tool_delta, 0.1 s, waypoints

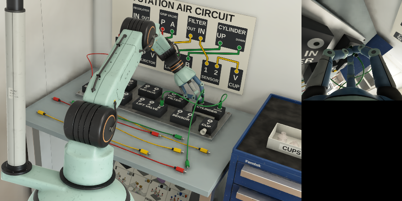R 255 874 1590, 63 73 -27, 70 -69 -22, 2, tips 0 -5 140, 10 3 144, -11 2 144. Base. Camera 934, 3 49 87, 100 -6 0

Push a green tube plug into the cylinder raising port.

R500502498501500500528t500483506i511510503m490511503 B500500500
